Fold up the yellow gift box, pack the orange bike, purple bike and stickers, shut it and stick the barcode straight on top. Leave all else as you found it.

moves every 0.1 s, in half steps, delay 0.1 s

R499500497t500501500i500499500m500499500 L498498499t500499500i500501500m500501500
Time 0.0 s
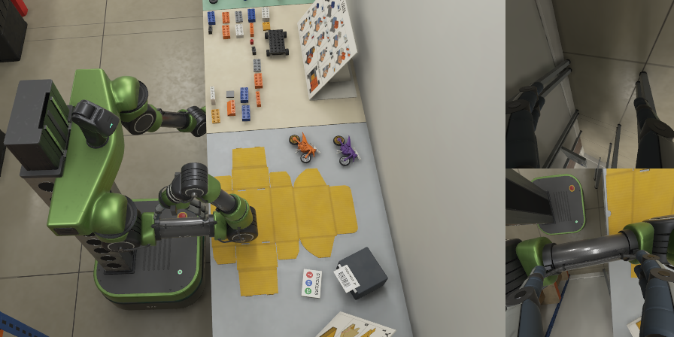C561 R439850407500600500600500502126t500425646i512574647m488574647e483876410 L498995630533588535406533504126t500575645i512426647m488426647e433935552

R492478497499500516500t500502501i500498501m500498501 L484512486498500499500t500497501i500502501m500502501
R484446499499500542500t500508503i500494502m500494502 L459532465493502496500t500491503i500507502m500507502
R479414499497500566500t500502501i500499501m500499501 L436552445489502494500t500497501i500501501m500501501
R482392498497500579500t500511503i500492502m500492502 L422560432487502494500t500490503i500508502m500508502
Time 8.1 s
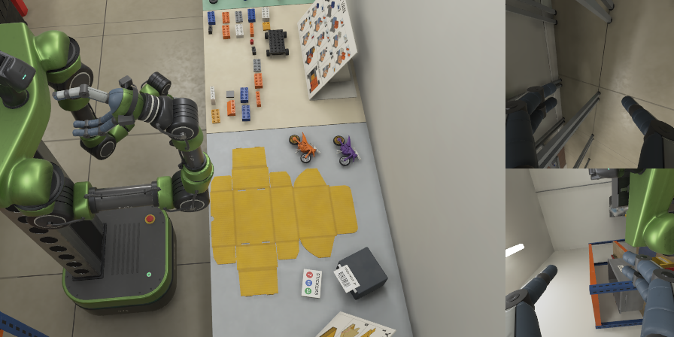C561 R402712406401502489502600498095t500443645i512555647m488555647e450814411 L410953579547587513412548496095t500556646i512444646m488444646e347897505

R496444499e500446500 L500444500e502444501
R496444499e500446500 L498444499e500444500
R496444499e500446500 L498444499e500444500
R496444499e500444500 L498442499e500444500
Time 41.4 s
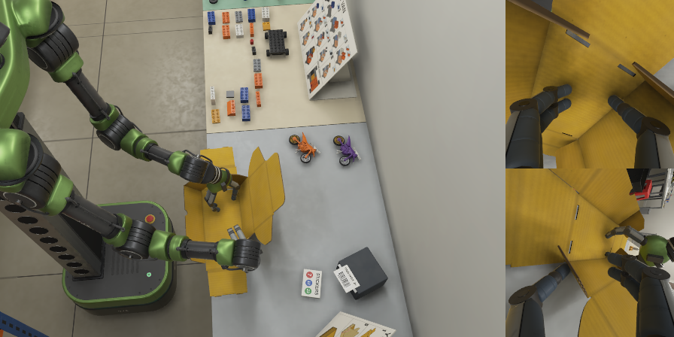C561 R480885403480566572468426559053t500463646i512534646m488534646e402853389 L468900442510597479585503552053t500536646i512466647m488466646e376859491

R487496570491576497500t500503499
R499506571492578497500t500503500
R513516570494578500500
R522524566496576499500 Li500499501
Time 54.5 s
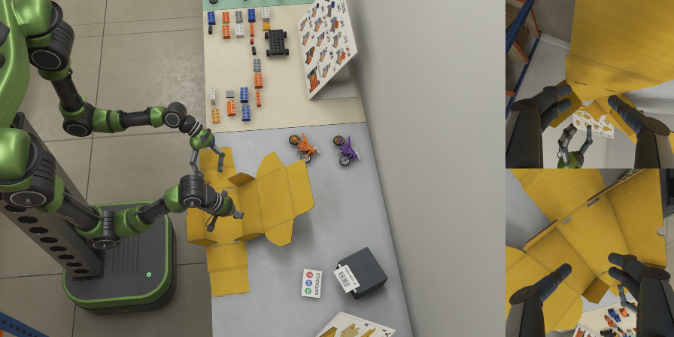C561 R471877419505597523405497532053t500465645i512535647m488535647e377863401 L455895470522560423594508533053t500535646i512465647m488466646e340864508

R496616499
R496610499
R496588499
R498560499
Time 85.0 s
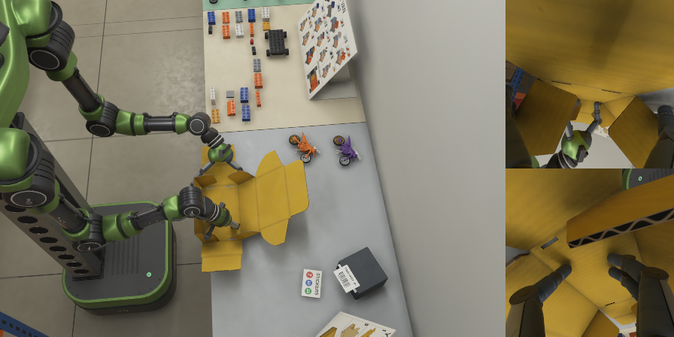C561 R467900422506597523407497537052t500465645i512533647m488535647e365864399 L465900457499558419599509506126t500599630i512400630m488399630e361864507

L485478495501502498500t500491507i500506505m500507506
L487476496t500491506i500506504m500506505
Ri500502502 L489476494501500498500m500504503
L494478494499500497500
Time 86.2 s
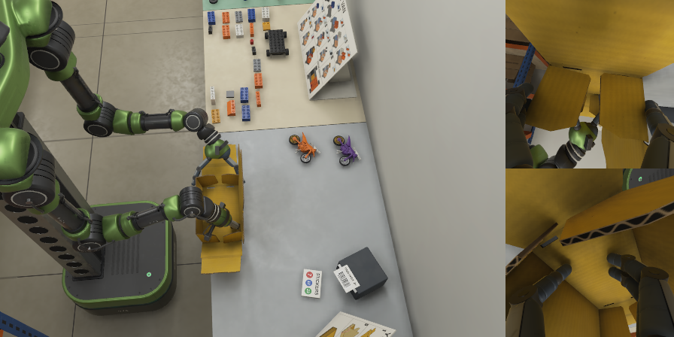C561 R467900421506597522407497537052t500465645i512533646m488535647e365864399 L463894457501558419600506505126t500584639i512417640m488414638e359864508

Lt500494503i500503501m500505502
Li500502501m500505503
Ri500506502 Lt500492504i500503502m500506503
Ri500507502 L497498497t500492504i500503502
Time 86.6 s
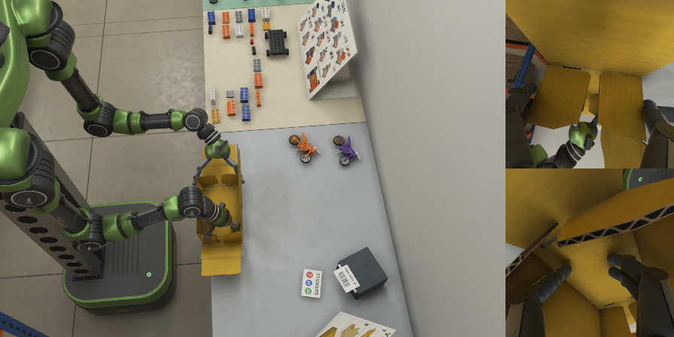C561 R467900421506597522407497537052t500465645i512533646m488535647e365864399 L463894458501558419600506505126t500583640i512420641m488416640e359864508

L496496499t500492504i500503502m500505503
Ri500505501 L497496501t500492503i500503501m500506503
Lt500489505i500506503m500509505
Rt500499500i500504501 L497498501i500506504m500509506
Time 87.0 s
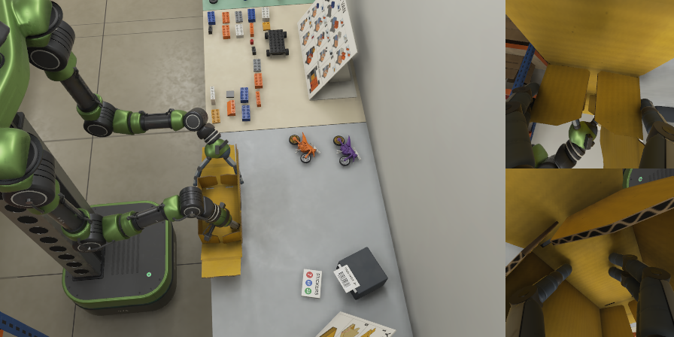C561 R467900421506597522407497537053t500465645i512536647m488535647e365864399 L463893458501558419600506506126t500578642i512424644m488420642e359864508

L496498501t500490505i500509505m500509505
L496498501t500493504i500507504m500507504
Lt500494503i500505502m500506503
Ri500504502 Lt500494503i500503502m500504503
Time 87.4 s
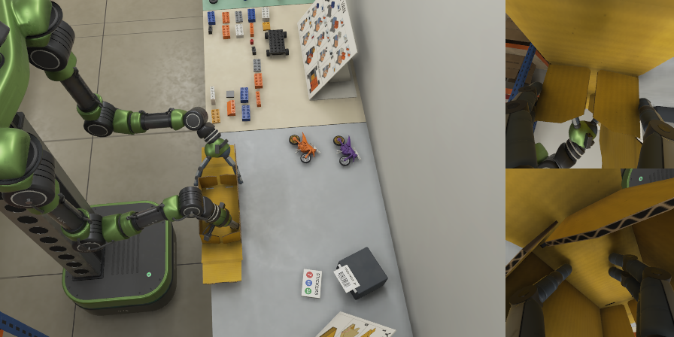C561 R467900421506597522407497537053t500465645i512535646m488535647e364864399 L463893458501558419600506505126t500578644i512426646m488421644e359864508

Ri500503502 L498498499t500494503i500502501m500504502
Li500502501
Rt500498501 L498500499501500498500t500495502i500501500
hold
hold
L498498499
hold
Rt500499500i500502501 Lm500504502
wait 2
R496464501t500499499
R496420501i500501501
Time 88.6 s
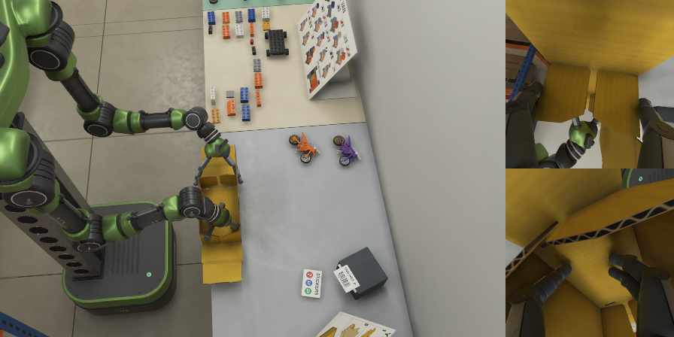C561 R467900421506597522407497537053t500464646i512535647m488535647e365864399 L463893458501558419600506505126t500578644i512425646m488421644e359864508

R496378501 Lt500496502
R492358499i500498499
R490354499t500501500
R490358492502502501500i500498499
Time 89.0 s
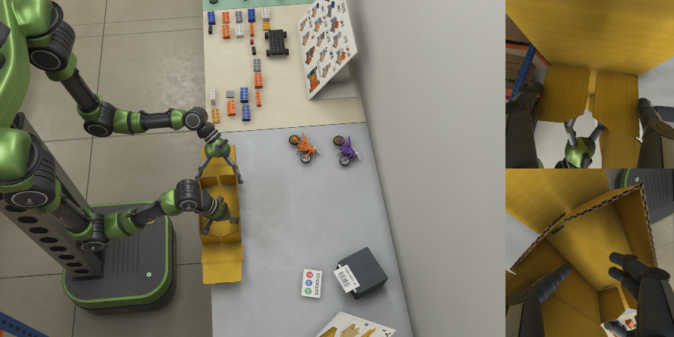C561 R466882421507597522407498538054t500464645i512536647m488535647e370864401 L463893458501558419600505505126t500578644i512425646m488421644e358864508

R491380463511512506500
R491408427519524513500t500500501
R490442391530534518500
R491468368535542522500t500499500i500501500m500501500
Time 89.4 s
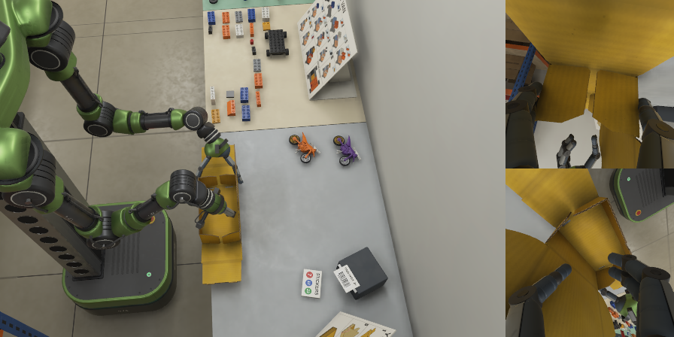C561 R465865417506596526410494542053t500464645i512534647m488535647e378862401 L463893458501558419600505505126t500578644i512425646m488421644e358864508

R491486358539546523500
R490494353539548523500
R490498353539548523500
R490498353539550523500t500499500i500501500
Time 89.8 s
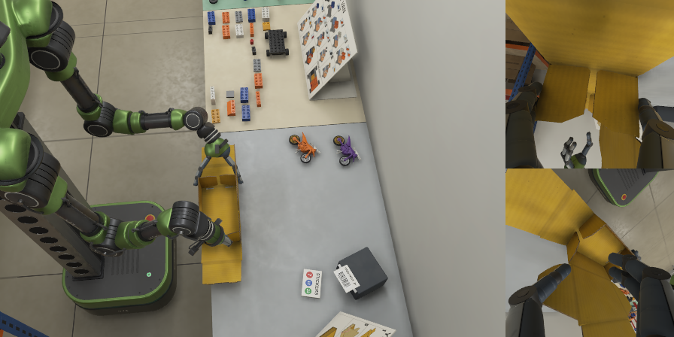C561 R464861393503588547426470561054t500464645i512535646m488535647e384860391 L463893458501558419600505505126t500578644i512425646m488421644e358864508

R492504360540552524500
R496514372542554527500i500501500m500501500
R503532398544556527500
R508548425546556528500t500499500i500501500
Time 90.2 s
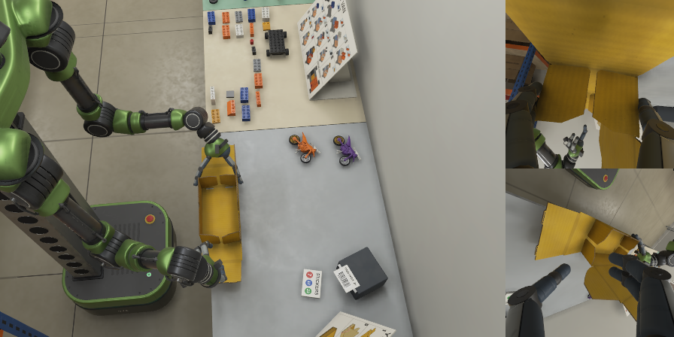C561 R464862374507578562448450569055t500463645i512536646m488536647e388858383 L463893458501558419600505505126t500578644i512425646m488421644e358864508

R513564449546558528500m500501500
R516576465544556527500
R515592482536548525500
R511600493528536518500
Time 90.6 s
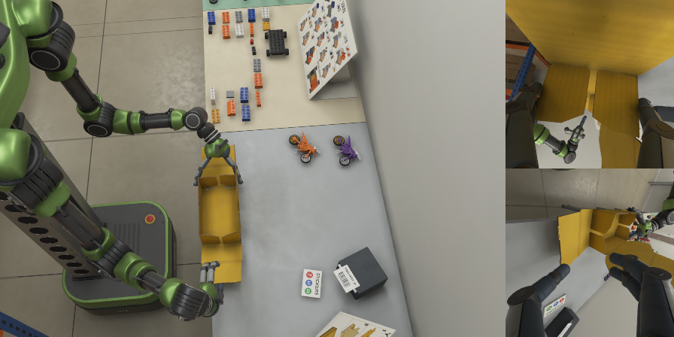C561 R467872363519560578482424563057t500462645i512536646m488536647e387857377 L463893458501558419600505505126t500578644i512425646m488421644e358864508

R506582502517524512500
R501552503
R499524504503506503500
hold
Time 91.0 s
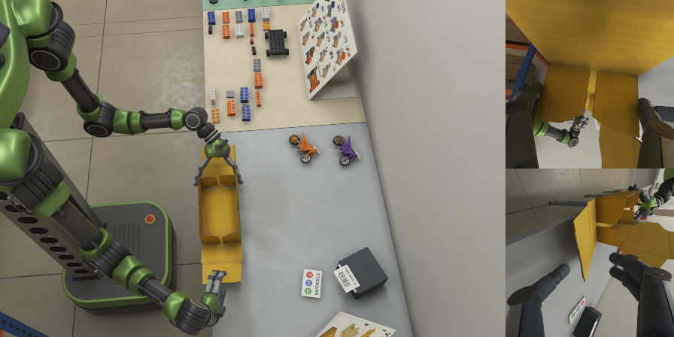C561 R468884363525553581496417556057t500462645i512536646m488536647e385858378 L463893458501559419600505505126t500578644i512425646m488421644e358864508

hold
hold
hold
R496500518
R496500537
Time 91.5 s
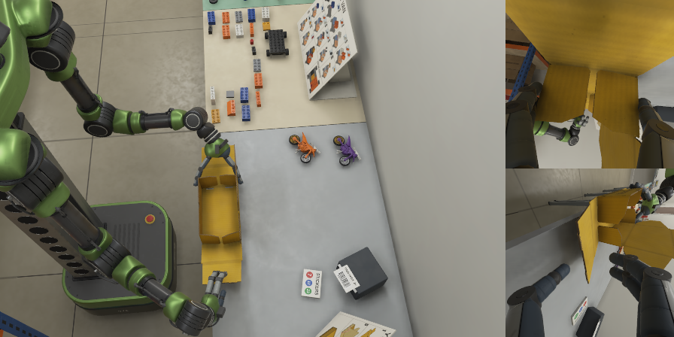C561 R468885363526553581496417556057t500462645i512536646m488536647e385858378 L463893458501558419600505505126t500578644i512425646m488421644e358864508

R493502552498502499500
R494498557t500498500i500503500m500502500
R493476552507502498500
R495450547516500497500t500497500i500504500m500504500
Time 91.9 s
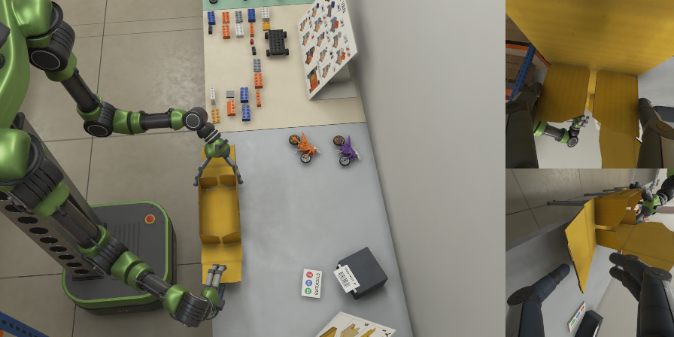C561 R468885371526554580497418557059t500461645i512537646m488537647e382860382 L463893458501558419600505505126t500578644i512425646m488421644e358864508

R496432543520502496500m500503500
R496424543523502493500t500497500i500503500m500504500
R495424547526504492500
R493428552528504492500t500497500i500503500m500503500
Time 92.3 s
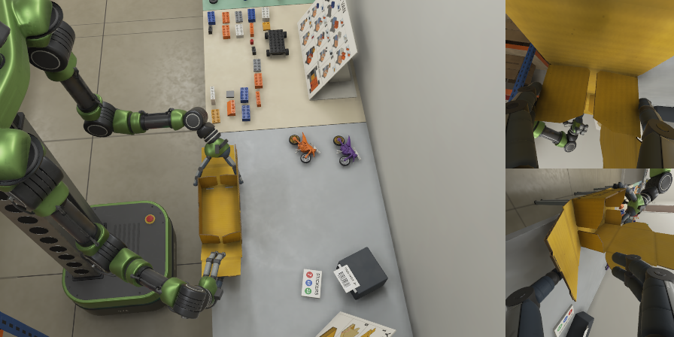C561 R467877377528546584496413549064t500459645i512540646m488540647e381860383 L463893458501558419600505505126t500578644i512425646m488421644e358864508

R493434559530504493500
R493440565534504494500t500497500i500503500m500503500
R493448571535502497500
R494454576536500499500t500498500i500503500m500502500
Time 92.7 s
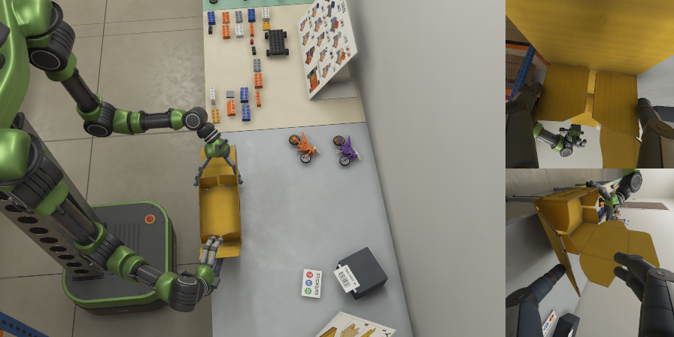C561 R467865387532529590493406533071t500455645i512544646m488544647e378862385 L463893458501558419600505505126t500578644i512425646m488421645e358864508

R494464582535496503500t500498500i500502500
R495476578536494506500t500499500i500501500
R496504551542492508500
R498534518549492510500t500501500i500499500m500499500
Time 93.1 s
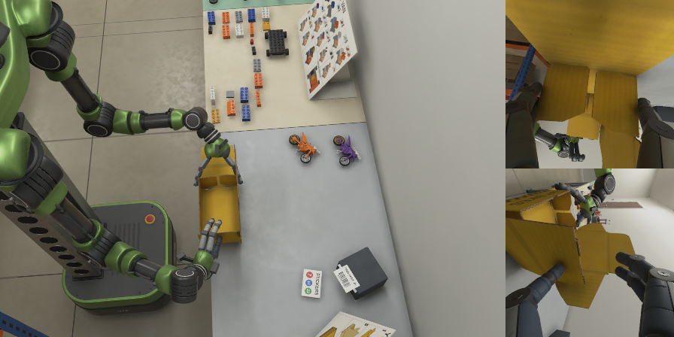C561 R466859399530512595495401514075t500453645i512545646m488545647e376862388 L463893458501558419600506505126t500577644i512425646m488421645e358864508

R498560493552492509500t500505500i500497500m500497500
R499572485546492507500t500501500i500499500m500499500
R500578487532496504500
R499576496514498503500m500501500
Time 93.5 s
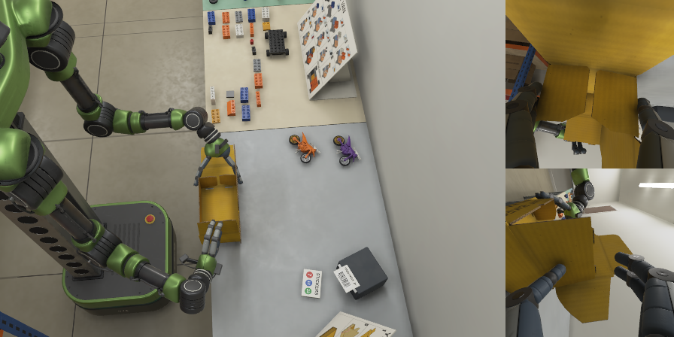C561 R466868399525487596500401487070t500456645i512544646m488543647e377862387 L463893458501559419600506505126t500577644i512425646m488421645e358864508

R498568506491500501500
R496554513473500499500
R496536520456500498500
R497518522450500498500
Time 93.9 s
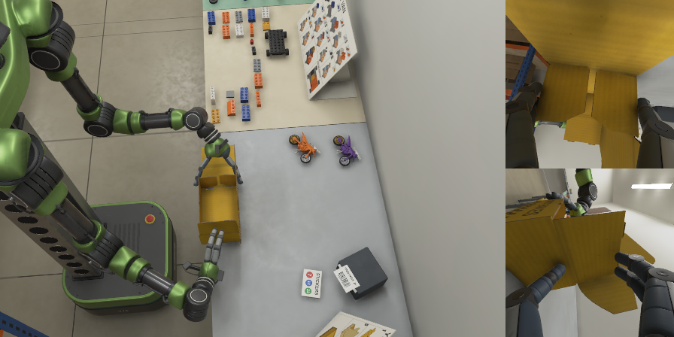C561 R466878400525491596500400491071t500456645i512544646m488544647e376862387 L463893458501559419600506505126t500577644i512425646m488422645e358864508

R498504518459500497500t500498501
R498500512
hold
Rt500499500
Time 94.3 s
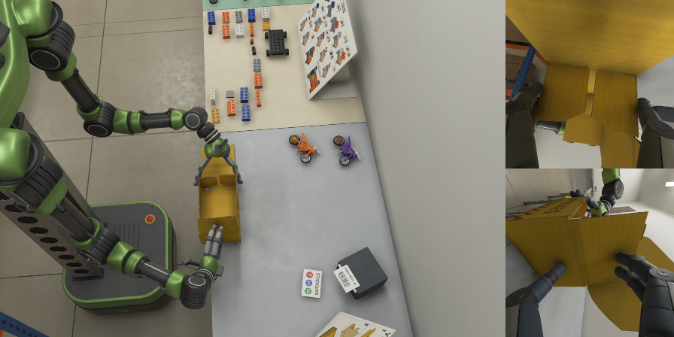C561 R466880402525511596499401511073t500454646i512545646m488544647e375863389 L463893458501558419600506505126t500577644i512425646m488422645e358864508

hold
Rt500503499i500496500m500497500
R497498503496500501500t500505499i500495500m500496500
R497494514477500499500t500504500i500496500m500497500
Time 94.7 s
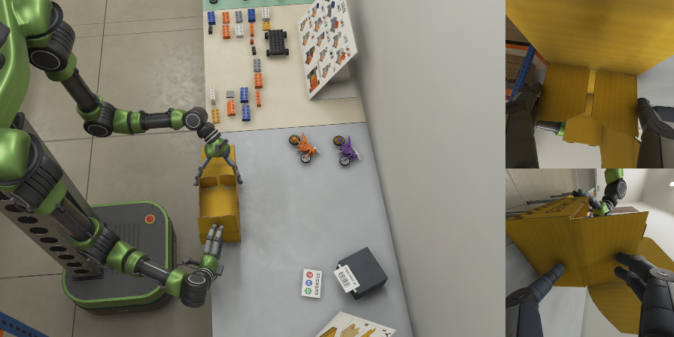C561 R466880402525512596499401512070t500456645i512544646m488542647e375863389 L463893458501558419600506505126t500577644i512425646m488422645e358864508

R496492524456500498500t500500501i500499500m500501500
R496490530440500497500t500497500i500501500m500503500
R496492532432500496500t500498500
R497496533428500495500t500498500
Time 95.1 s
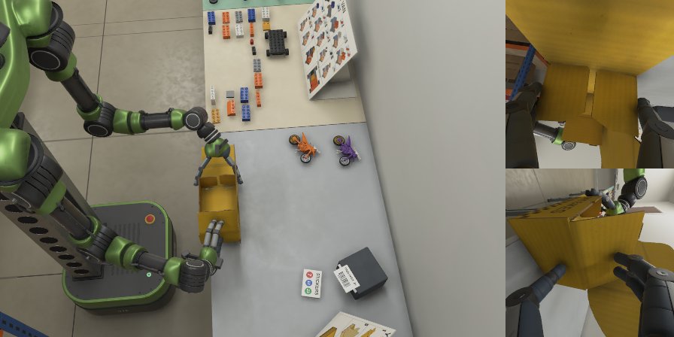C561 R465880406525537590497408539071t500455646i512543646m488543647e372863392 L463893458501558419600505505126t500577644i512425646m488422645e358864508

R498502531425500496500t500501500i500500501m500499500
R497508528425500496500m500499500
R497514527426500494500t500504500i500496500m500497500
R497522522427502492500t500506500i500494500m500495500
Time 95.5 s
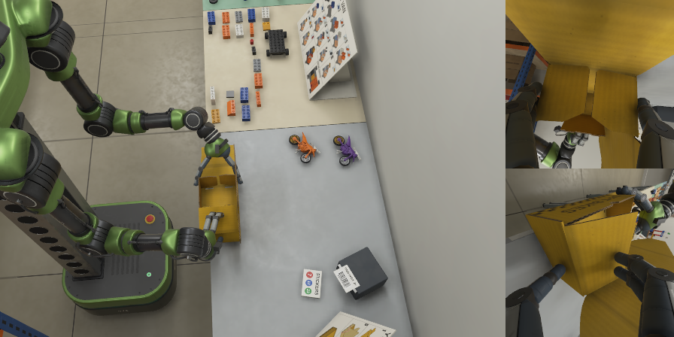C561 R465882410526569568495431572069t500456646i512543647m488542647e371864396 L463893458501558419600506505126t500577644i512425646m488422645e358864508

R496528520427502492500
R497534516431502492500t500506500i500494500m500495500
R496538513436502489500t500506500i500494500m500495500
R497540508449502489500
